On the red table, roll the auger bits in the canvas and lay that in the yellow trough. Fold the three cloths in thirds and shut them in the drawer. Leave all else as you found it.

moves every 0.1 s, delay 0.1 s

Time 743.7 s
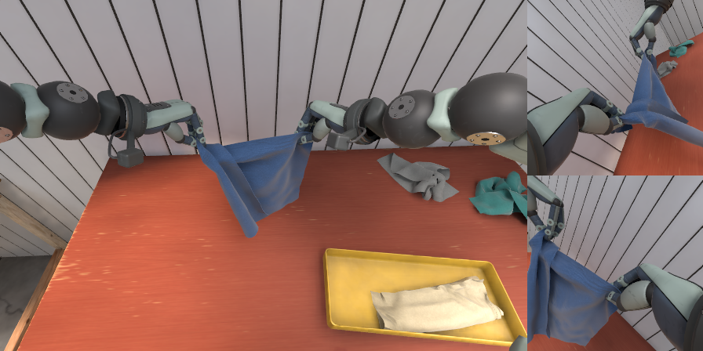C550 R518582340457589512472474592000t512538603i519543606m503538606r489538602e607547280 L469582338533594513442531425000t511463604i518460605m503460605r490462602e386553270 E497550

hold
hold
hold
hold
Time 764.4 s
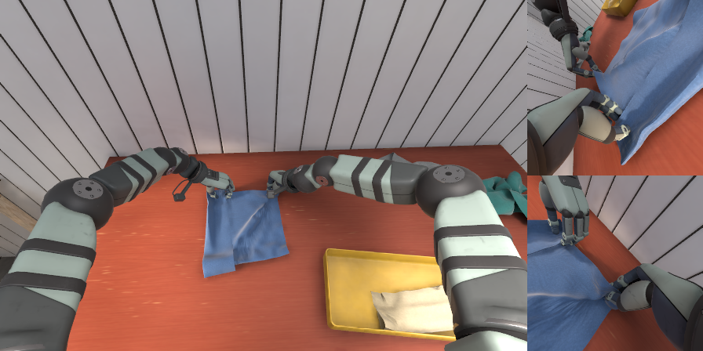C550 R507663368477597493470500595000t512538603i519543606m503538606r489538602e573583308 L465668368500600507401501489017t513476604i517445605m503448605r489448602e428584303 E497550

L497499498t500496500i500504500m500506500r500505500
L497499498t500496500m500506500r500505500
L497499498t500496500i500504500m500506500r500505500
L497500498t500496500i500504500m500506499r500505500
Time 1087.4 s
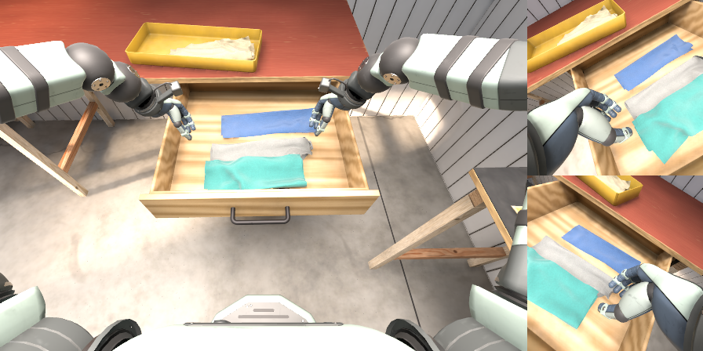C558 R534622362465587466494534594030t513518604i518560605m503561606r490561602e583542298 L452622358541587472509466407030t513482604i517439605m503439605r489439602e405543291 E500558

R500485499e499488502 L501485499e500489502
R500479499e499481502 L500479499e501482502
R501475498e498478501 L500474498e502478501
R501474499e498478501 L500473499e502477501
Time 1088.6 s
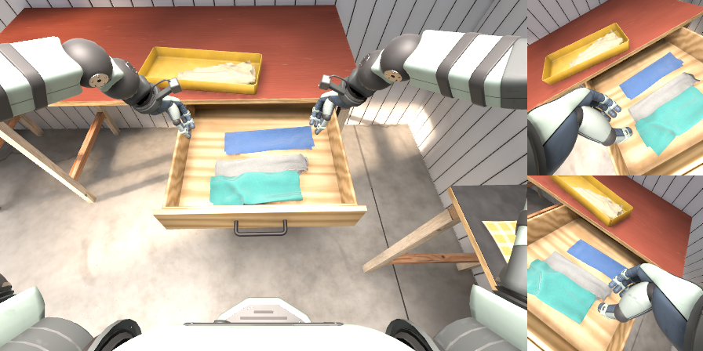C558 R534621362465587466494534594030t513518604i518560605m503561606r490561602e583540297 L452621358541587472509465407030t513482604i517439605m503439605r489439602e405542290 E500558

R501480499e498482502 L500480499e502481502
R500482499e498483502 L500481499e502482502
R500486499e499486503 L500485499e502485503
R500492499e499492503 Le501491504
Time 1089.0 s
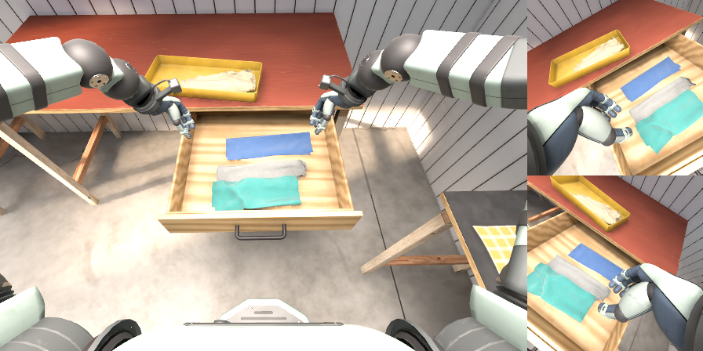C558 R534621362464587466494534594030t513518604i518560605m503561606r490561602e583541297 L452621359541587472509466407030t513482604i517439605m503439605r489439602e405543291 E500558

hold
hold
L500498499
hold
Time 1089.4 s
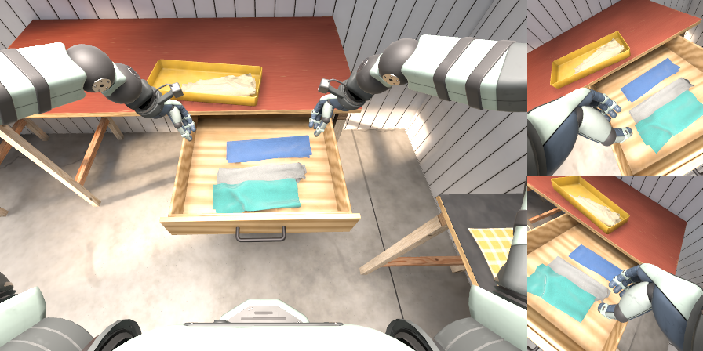C558 R534623362465587466494534594030t513518604i518560605m503561606r490561602e583543298 L452623358541587472509465407030t513482604i517439605m503439605r489439602e404545291 E500558

Rt500499500i500501500m500501500r500501500 Lt500501500i500499500m500499500r500499500
R498501493502500500500 L499499496501501501500t500505500i500496500m500495500r500495500
R494505487503500500500 L498501493502501501500t500508500i500492500m500492500r500492500
R490509479505500500500 L496502489503501500500t500509500i500492500m500491500r500492500
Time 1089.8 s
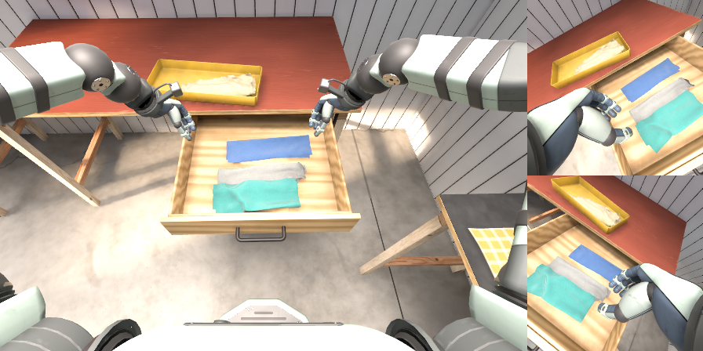C558 R533623360465588467494533594032t513517604i518561605m503561606r489562602e584542297 L452623358540587472509466406035t513484605i517437605m503437605r489436602e403544290 E500558

R486512474506500500500 L494502485504501500500i500494500
R484513471507501501500 L492502484505501500500m500497500r500497500
R484514470507501501500 L493503484505501500500
R485515470507500501500 L493504484504501500500
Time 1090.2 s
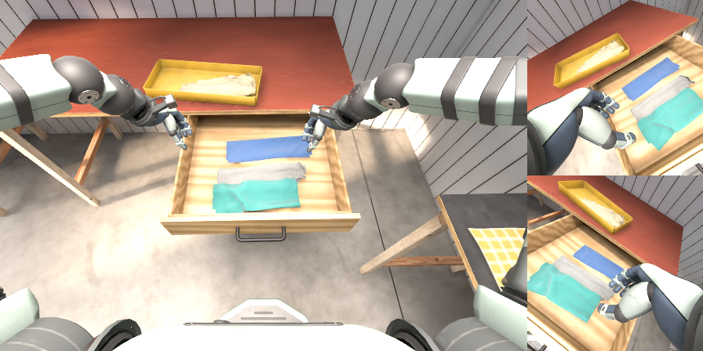C558 R528629351464590475495525597032t513517604i518561605m503561606r489562602e588543295 L449624353540589477508472404049t513492605i518430605m503429605r489429602e397545285 E500558

R485515471506500500500 L494503485504501500500
R485515471506500500500 L493503485504501500500
R484515470507500500500 L493504484504501501500
R484515470507500501500 L493503484504501501500
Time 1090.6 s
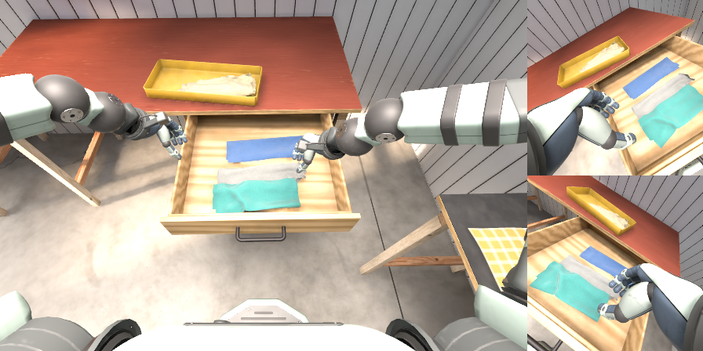C558 R521635339464592484495515599032t513517604i518561605m503561606r489562602e588545296 L446626347539590482506477403050t513492605i518430605m503429605r489429602e391547279 E500558

R485514471507500501500 L494502484504501500500
R486515471507501501500 L493503484504501500500
R485516471507501501500e487516513 L493504484504501500500
R485518472508500501500e484522515 L493504485504501500500
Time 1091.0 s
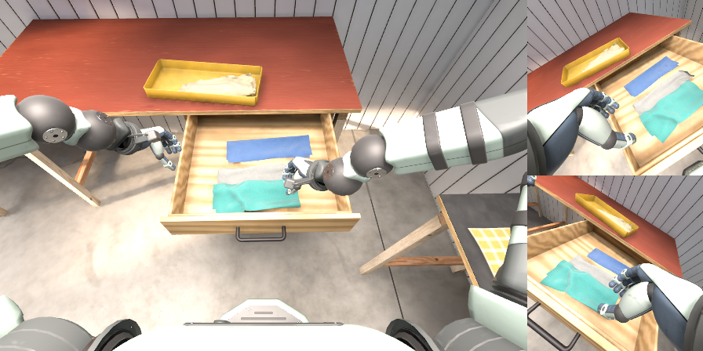C558 R515642328463593494496505600032t513517604i518561605m503561606r489562602e583549301 L444627341538591487505484401050t513492605i518430605m503429605r489429602e386550272 E500558

R486520474508500501500e481527516 L494504484504501500500
R488522475509500501500 L494503484504501501500
R488524475510500501500 L494503484504501501500
R489523478510500501500e473527512 L494502486504501500500
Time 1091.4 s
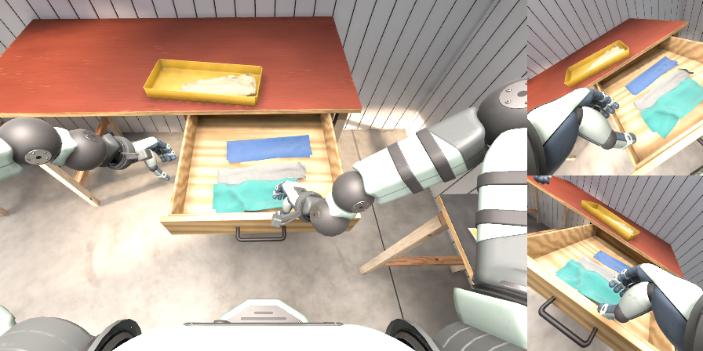C558 R509650318462592505496493600032t513517604i518561605m503562606r489562602e576562307 L441629335538592491504489401050t513492605i518430605m503429605r489429602e381555265 E500558

R491522481508500501500 L495502488504501500500
R493520484508500501500 L495503488503501500500
R493523485508500501500 L494503486503501500500
R491526486509500501500 L493503485504501500500
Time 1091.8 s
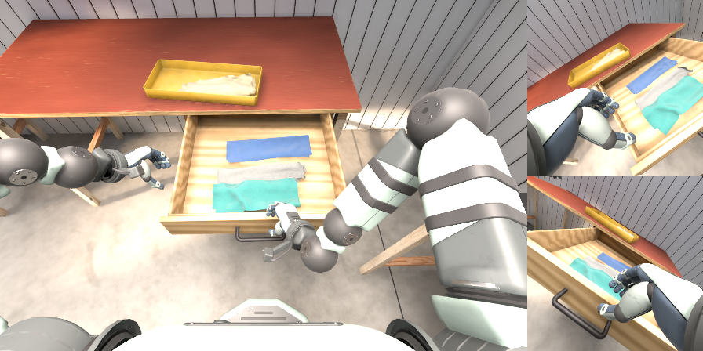C558 R505660311461591516495481598032t513517604i518561605m503562606r489562602e544564310 L438631330538592495502494400050t513492605i518430605m503429605r489429602e376561257 E500558

R492528487507500501500 L494503485504501501500
R495526490505500501500 L497502487503501501500
R498521494503500501500 L498501490502501501500
R499516496502500501500 L499501493502500500500
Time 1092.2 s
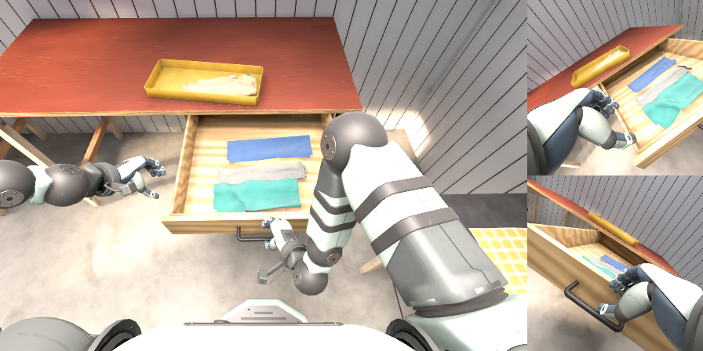C558 R503671308460589524496472596032t513517604i518561605m503562606r489562602e531577308 L436632325537593500501499400050t513492605i518430605m503429605r489429602e374568250 E500558

R499508498 L499500496
hold
hold
hold
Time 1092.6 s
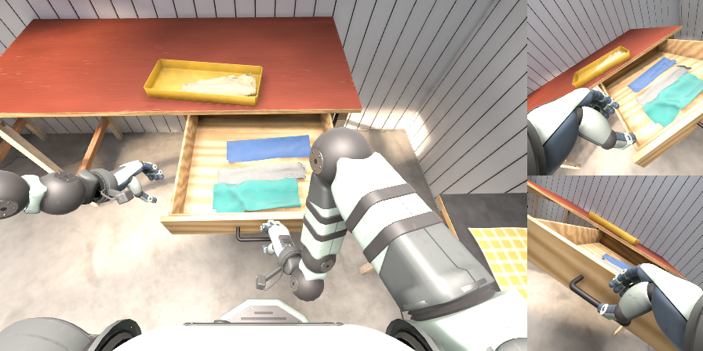C558 R502674307460588525496471596032t513517604i518561605m503562606r489562602e530580307 L436633324538593501501501400050t513492605i518430605m503429605r489429602e374570247 E500558

hold
hold
R500501499
R500503500
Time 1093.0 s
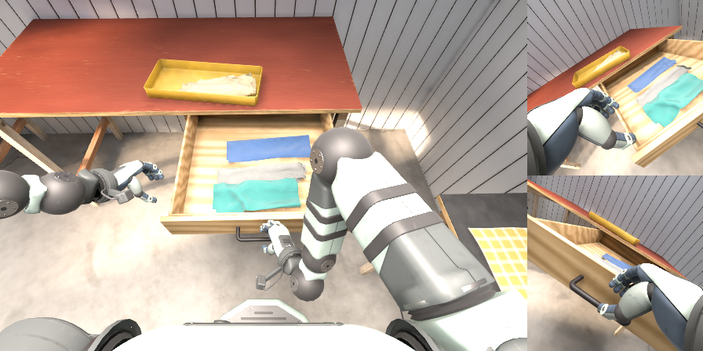C558 R502674307460588525496471596032t513517604i518561605m503562606r489562602e530580307 L436633324537593501501501400050t513492605i518430605m503429605r489429602e374570247 E500558

R500505501
R500505501
R500505501
R500505501
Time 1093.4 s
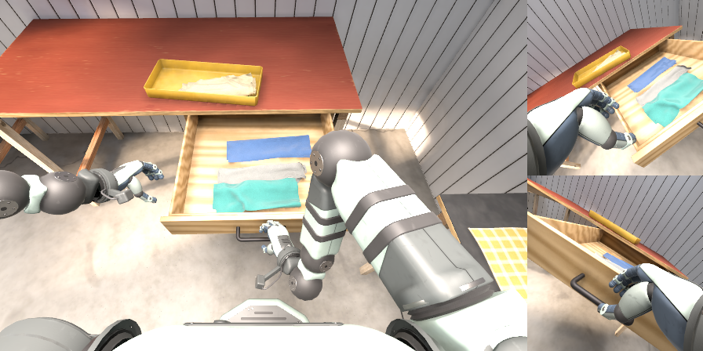C558 R501676308460588525496471596032t513517604i518561605m503562606r489562602e530582307 L436633324537593501501501400050t513492605i518430605m503429605r489429602e374570247 E500558

R500505501
R500505501
R500505500
R500505500
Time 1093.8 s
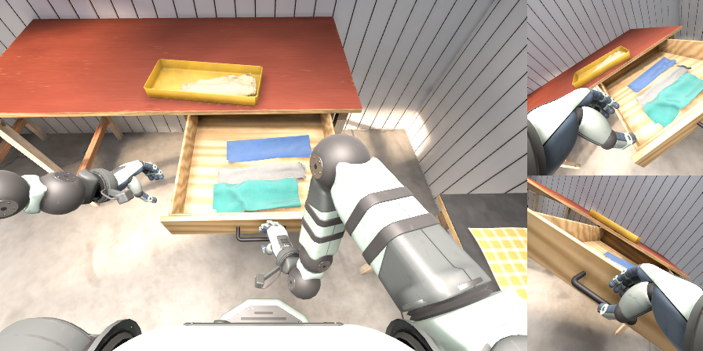C558 R501679308460588525496471596032t513517604i518561605m503562606r489562602e530584307 L436633324537593501501501400050t513492605i518430605m503429605r489429602e374570248 E500558

R500505501
R500505501
R501506500
R501506500
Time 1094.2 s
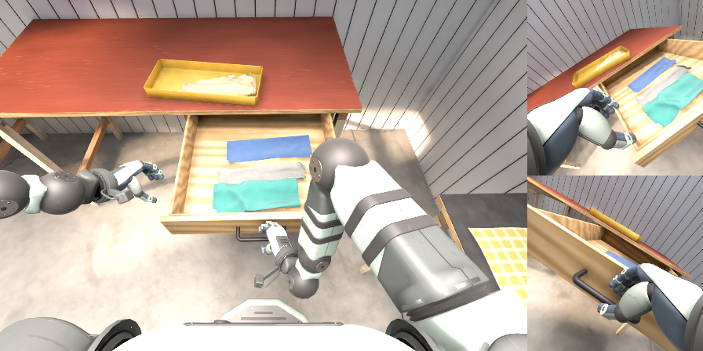C558 R501681309460588525496471596032t513517604i518561605m503562606r489562602e530586307 L436633324537593501501501400050t513492605i518430605m503429605r489429602e374570247 E500558

R500505500
R500505500
R500505500
R500505501
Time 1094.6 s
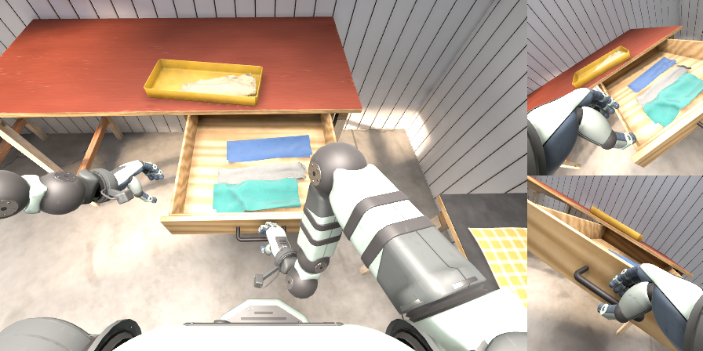C558 R500684309460588525496471596032t513517604i518561605m503562606r489562602e530588306 L436633324537593501501501400050t513492605i518430605m503429605r489429602e374570247 E500558

R500505500
R501506500
R501505500
R500504500
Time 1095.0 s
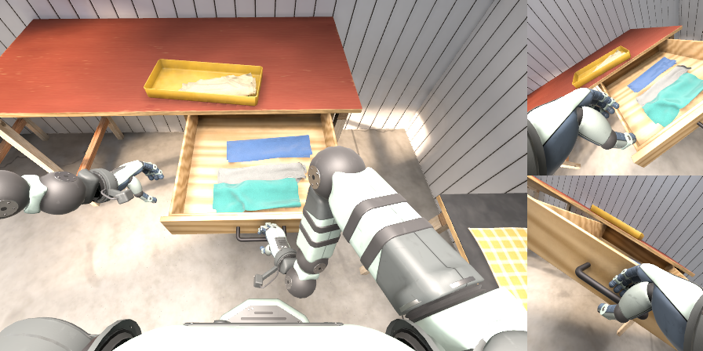C558 R500686310460588525496471596032t513517604i518561605m503561606r489562602e530590306 L436633324537593501501501400050t513492605i518430605m503429605r489429602e374570248 E500558

hold
R501500500
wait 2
Rt500503500i500497500m500497499r500497500
Rt500505500i500495500m500495500r500496500
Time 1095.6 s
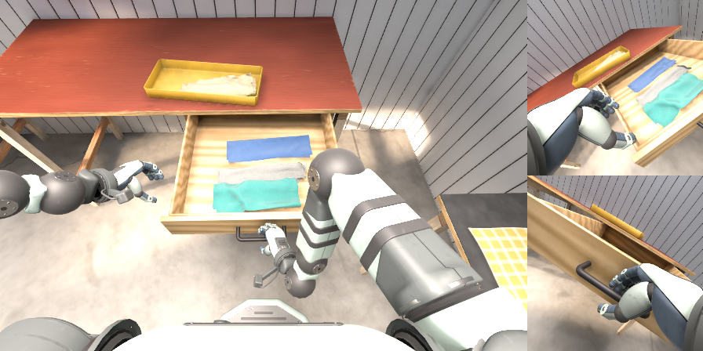C558 R500687310460588525496471596031t513517604i518561605m504560605r490561602e530590306 L436633324537593501501501400050t513492605i518430605m503429605r489429602e374570248 E500558

Rm500495500r500496500
Rt500504500i500495500m500495500r500496500
Rt500503500i500495500m500495500r500496500
Rt500503500i500495500m500495500r500496500
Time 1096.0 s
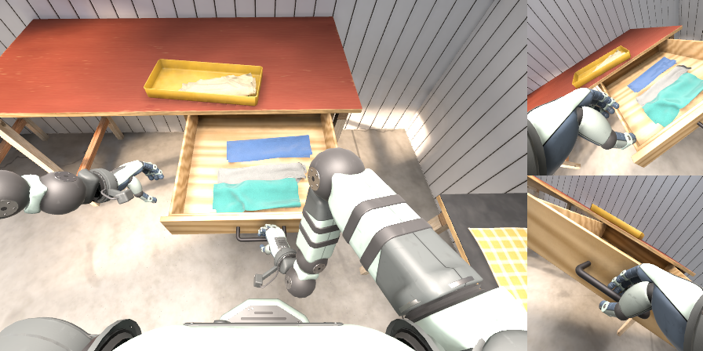C558 R500687310460588525496471596019t513522604i518555605m504554605r490556602e530590306 L436633324537593501501501400050t513492605i518430605m503429605r489429602e374570247 E500558

Rt500503500i500495500m500495500r500496500
Rt500503500i500495500m500495500r500496500
Rt500504500i500499500r500496500
Rt500504500i500500499r500496500
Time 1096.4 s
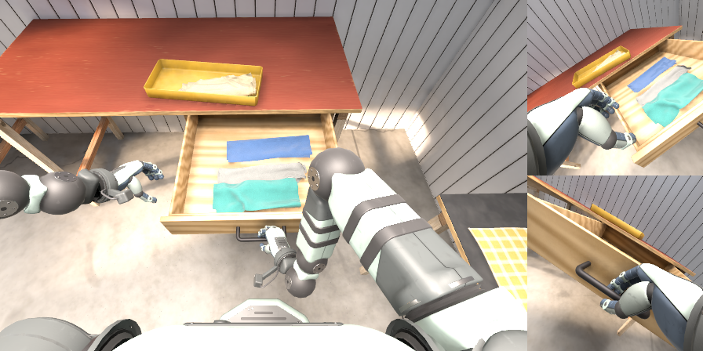C558 R500687310460588525496471596012t513526604i518552606m504548605r490551602e530590306 L436633324537593501501501400050t513492605i518430605m503429605r489429602e374570247 E500558

Rt500504500r500496500
Rt500504500
Rt500502499i500497499m500499499r500497500
Rt501513495i499490497m500495498r500496500
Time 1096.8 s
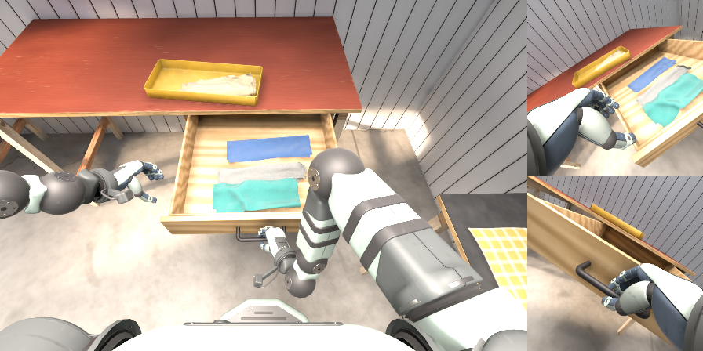C558 R500687310460588525496471596007t513530604i518552605m504548605r490547602e530590306 L436633324537593501501501400050t513492605i518430605m503429605r489429602e374570247 E500558

Rt503525487i499483493m500491495
Rt505533480i499477490m501489494
Rt505531481
Ri499478489m500492496r500499500
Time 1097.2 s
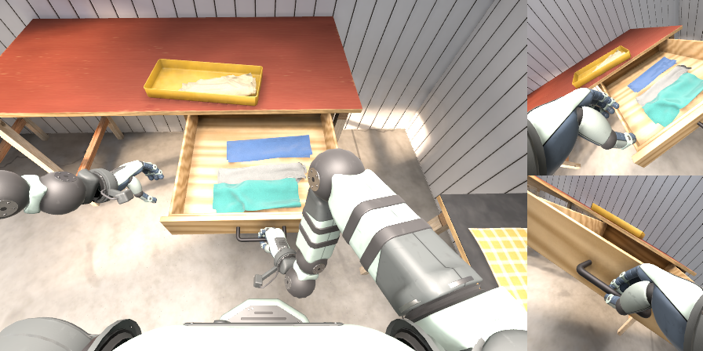C558 R500688310460588524495471596000t513537602i516548604m505543603r490544602e531591305 L436633324537593501501500400050t513492605i518430605m503429605r489429602e374570247 E500558

Rt505527483r500498500
Rt504526484i500480490m499493497
Rt503522487i499483492m501497499
R501495499501500500500t502518491i499486494m501499500
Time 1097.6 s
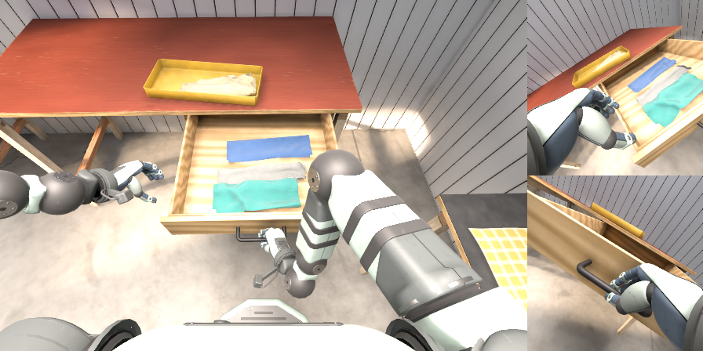C558 R500688310460588525496471596000t513537602i519548605m503540602r490542602e531591305 L436633324537593501501501400050t513492605i518430605m503429605r489429602e374571247 E500558

Rt502514494i497489496
Rt501510496i495492497m500501500
Rt502507497i499493498
Rt502505498i500494498m500501500
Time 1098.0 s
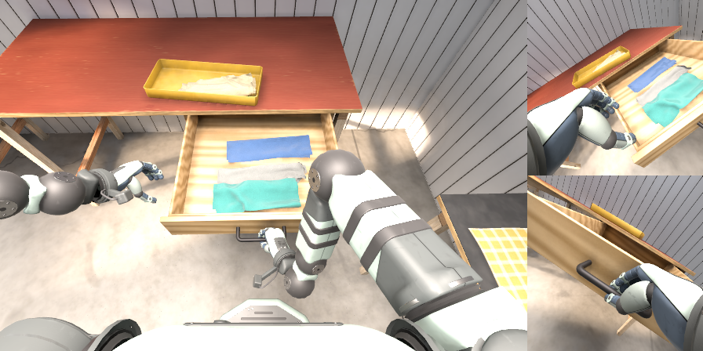C558 R500687310460588525496471595000t512535602i517549605m503542603r490542602e531591305 L436633324538593501501501400050t513492605i518430605m503429605r489429602e374571247 E500558

Rt502505498i500495498
Rt502507498m500499500
Rt502510496i500493497
Rt503513495i500492497m500497499
Rt502512495
Rr500499500
Rt502511496i500492498 B501500500
Rt502510496i500493498 B503500500
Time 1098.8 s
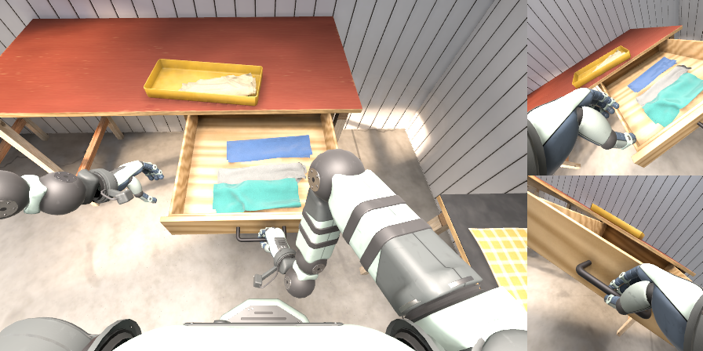C558 R500687310460588525496471595000t512534603i518549605m503542604r490542602e531591305 L436633324537593501501500400050t513492605i518430605m503429605r489429602e374571247 E500558

Rt502509497 B504500500
Rt501507498i500495499m500499500 B506500500
Rt501505498i500498499m500501500 B507500500
Rt501504499i499499500m500502501 B508500500
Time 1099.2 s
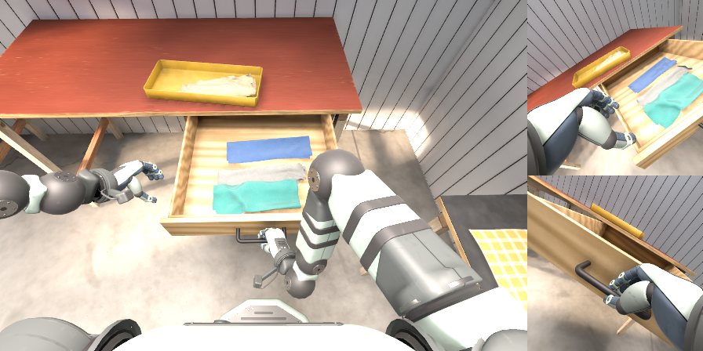C558 R500687310460588525496471596000t512532604i518547605m503541604r490541602e530591306 L436633324537593501501501400050t513492605i518430605m503429605r489429602e374570248 E500558

Rt500504499i499501500 B509500500
Rt501504500m500505502r500506500 B510500500
Rm500505501 B510500500
R501500501500500500500t502509499m500507502 B498500500
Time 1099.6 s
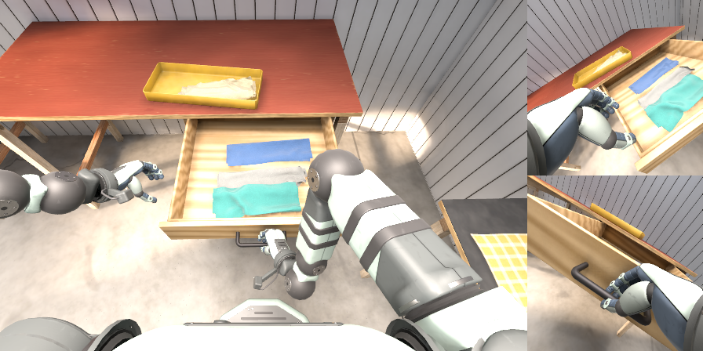C558 R500687309460588525496471596007t511524606i517547605m503541604r490544602e530591307 L436633324537593501501501400050t513492605i518430605m503429605r489429602e374570249 E500558

Rt502511498m500508502
Rt502511498m500508502r500502500
Rt501508498m500502500r500501500
Rt501507498m500499500
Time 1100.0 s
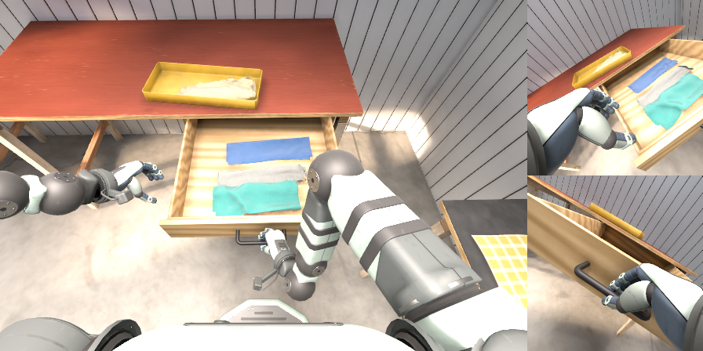C558 R500687309460588525496471595005t513532605i517550606m503550606r490547602e530591307 L436632324538593501501501400050t513492605i518430605m503429605r489429602e374571248 E500558

Rt501505498m500497499
Ri500497500
hold
Ri500499500
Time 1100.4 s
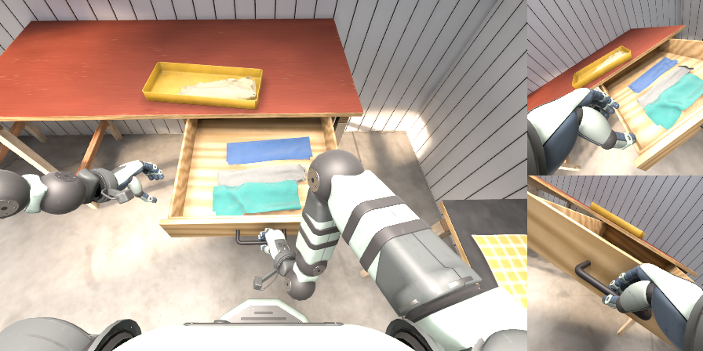C558 R500687308460588524496471596003t513532605i517548606m503547605r490548602e530591305 L436633324537593501501500400050t513492605i518430605m503429605r489429602e374570247 E500558

hold
R501500499
hold
hold
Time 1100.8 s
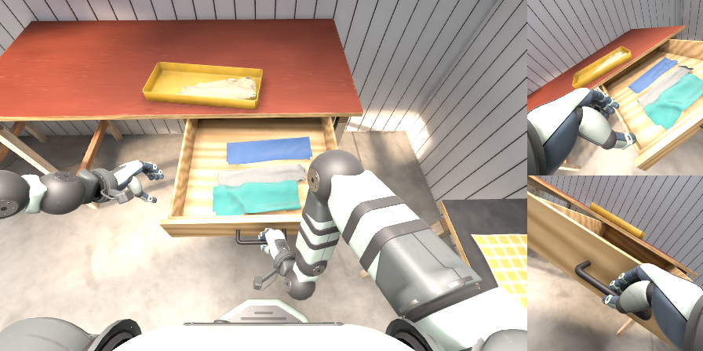C558 R500687309460588525496471596003t513532604i517548606m503547605r490548602e530591305 L436633324537593501501501400050t513492605i518430605m503429605r489429602e374570248 E500558

hold
Ri501498499
Rt500504499
B501500500
Ri500498499 B502500500
B504500500
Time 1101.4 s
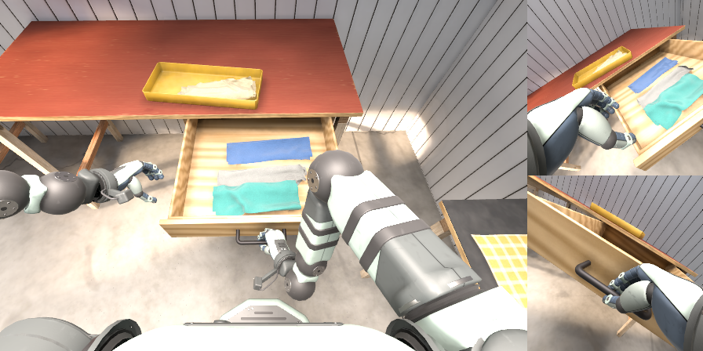C558 R500687309460588525495471596003t513532604i518547605m503547605r490548602e530591306 L436633324537593501501501400050t513492605i518430605m503429605r489429602e374570248 E500558

B506500500
R501499501t500504498i499499500 B507500500
B508500500
Rt501507498i499501501 B509500500
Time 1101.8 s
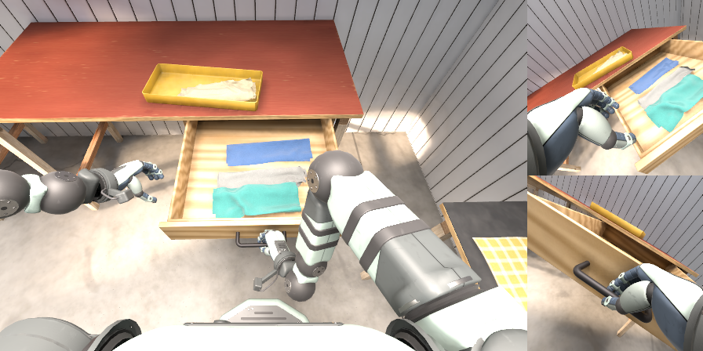C558 R500687308460588524495472596005t512528605i518546605m504544604r490548602e530591306 L436633324537593501501501400050t513492605i518430605m503429605r489429602e374570248 E500558

Rt501509498m500503502 B511500500
Rt501510498m500504502 B511500500
Rm500505502 B511500500
Rt501511497r500500501 B511501500
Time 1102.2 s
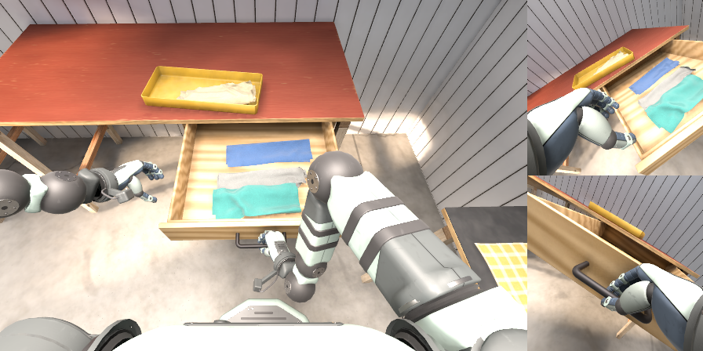C558 R500687308460588525496471596006t513528605i517547606m504545605r490547602e530592306 L436633324537593501501501400050t513492605i518430605m503429605r489429602e374570248 E500558

Rt501512497m499505501 B511501500
B510500500
Rt501513497m499505501 B509500500
Rt501513496 B508500500
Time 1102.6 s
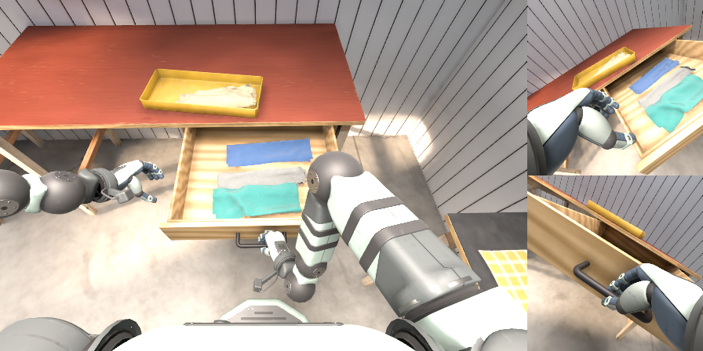C558 R500687308460588525496471596005t512529605i517547606m503547605r490547603e530592306 L436633324538593501501501400050t513492605i518430605m503429605r489429602e374570248 E500558

B507500500
B505500500
Rt502512496m500503500 B504500500
Rt502512496
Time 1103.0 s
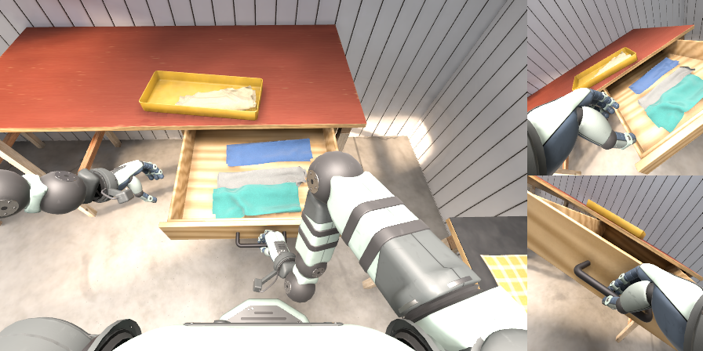C558 R500688308460588524495471596004t512531605i517547606m503548605r490547603e530592306 L436633324537593501501501400050t513492605i518430605m503429605r489429602e374570248 E500558

hold
Rt502512496 B501500500
B503500500
B504500500
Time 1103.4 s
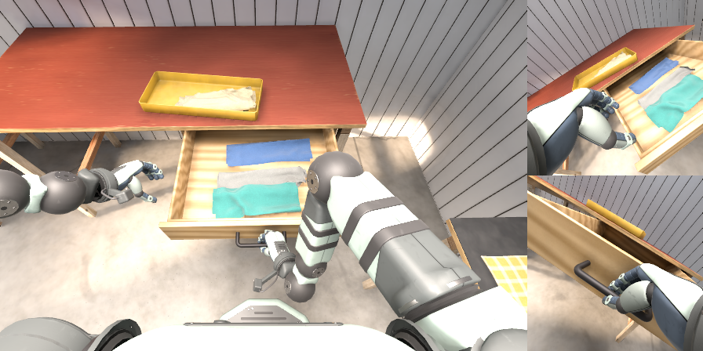C558 R500688308460588524495472596004t512531605i517547606m503548605r490547603e530592306 L436632324537593501501501400050t513492605i518430605m503429605r489429602e374570249 E500558

Rm500502501 B506500500
B507500500
B509500500
B509500500
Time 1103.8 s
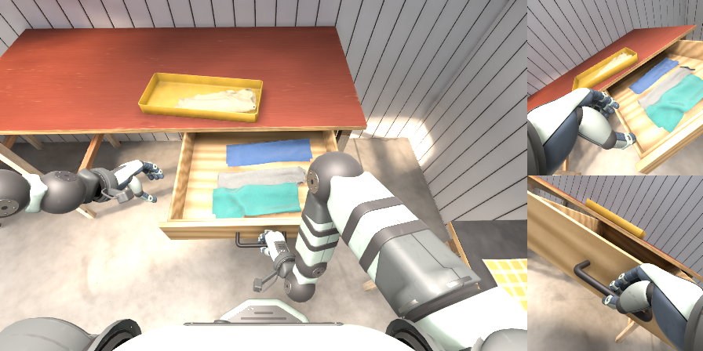C558 R500688308460588524495472596004t513531605i517547606m503548605r490547603e530592306 L436633324537593501501501400050t513492605i518430605m503429605r489429602e374570249 E500558

B510500500
Rt502513496 B510501500
Rt501513495 B511501500
B511500500
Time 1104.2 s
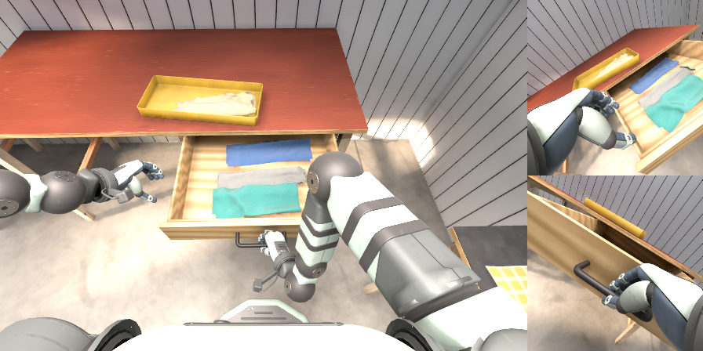C558 R500688308460588524495471596004t513531605i517547606m503548605r490547603e530592306 L435633324537593501501501400050t513492605i518430605m503429605r489429602e374570249 E500558

Rm500501501 B511500500
B510500500
B509500500
Rt502514495m500501500 B508500500
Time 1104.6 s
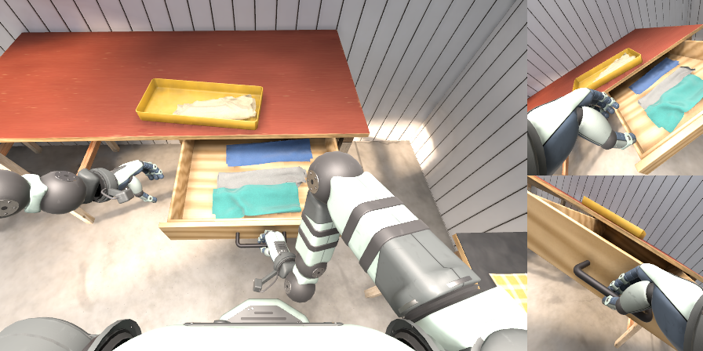C558 R500688308460588524495472596004t512531604i517547606m503548606r490547603e530592306 L436633324537593501501501400050t513492605i518430605m503429605r489429602e374570248 E500558

B507500500
B506500500
B504500500
hold
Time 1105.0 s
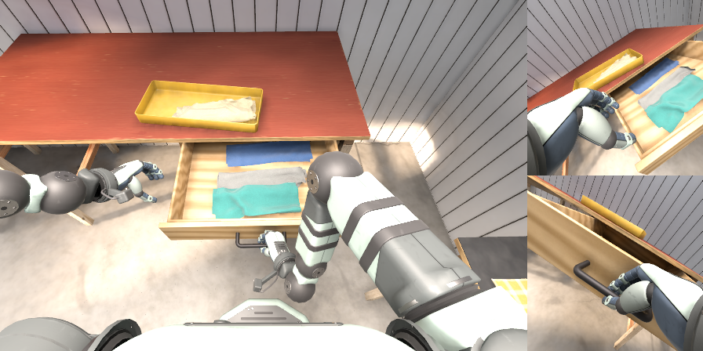C558 R500688308460588524495472596004t513531604i517547606m504547605r490547603e530592305 L436633324537593501501501400050t513492605i518430605m503429605r489429602e374570248 E500558

B501500500
Rt502515496
B503500500
B504500500
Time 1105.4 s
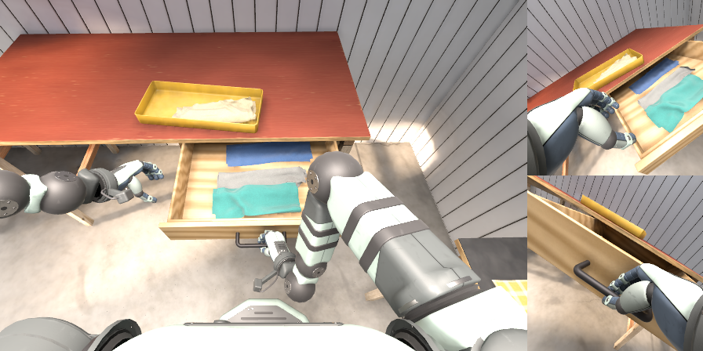C558 R500688308460588524495472596004t513531605i517547606m504547606r490547603e530592306 L436632324537593501501501400050t513492605i518430605m503429605r489429602e374570249 E500558

Rm499501500 B506500500
Rt501516495 B507500500
Rt501516495 B509500500
Rt501516494 B510500501
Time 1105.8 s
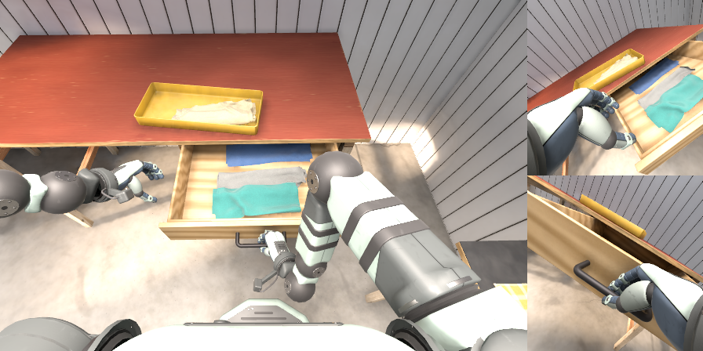C558 R500688308460588524495472596004t513531605i517547606m503547605r490547603e530592306 L436633324537593501501501400050t513492605i518430605m503429605r489429602e374570249 E500558

Rm500501500 B510500501
B510501500
Rt502515494 B511501499
R501497505m501501500 B511500500
